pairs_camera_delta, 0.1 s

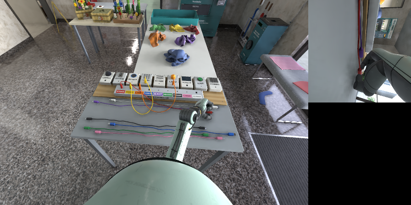R 353 65 814, 82 39 41, 9 -81 59, 8, tips 22 37 129, 23 76 131, 8 53 89, -14 48 80. Base. Camera 678, 0 -63 -77

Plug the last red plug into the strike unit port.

position x=+0 y=+0 z=+1 grip=-6 thumb thumb_x=+0 thumb_y=+4 thumb_z=+0 index index_x=+0 index_y=-5 index_z=+0 middle middle_x=+0 middle_y=-1 middle_z=-1 ring ring_x=+0 ring_y=+0 ring_z=+0 | base forward=+0 left=+0 turn_left=+0.0
